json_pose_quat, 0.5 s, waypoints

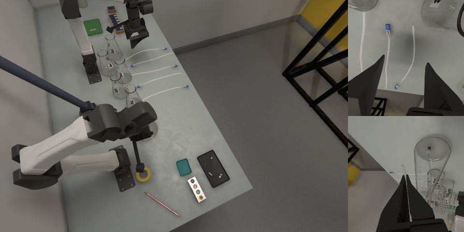R 214 -282 202, 42 34 -84, -91 21 -37, 3. L 306 297 126, 1 0 -100, -2 100 0, 75. Camera 171 -529 830, 22 40 -89, 92 -40 5
{"right": {"position": [0.214, -0.282, 0.202], "rotation": [0.280, -0.629, 0.725, -0.011], "gripper": 0.003}, "left": {"position": [0.306, 0.297, 0.126], "rotation": [0.003, -0.010, 1.000, 0.002], "gripper": 0.075}}

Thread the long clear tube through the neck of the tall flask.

{"right": {"position": [0.212, -0.278, 0.200], "rotation": [0.279, -0.635, 0.720, -0.006], "gripper": 0.022}}
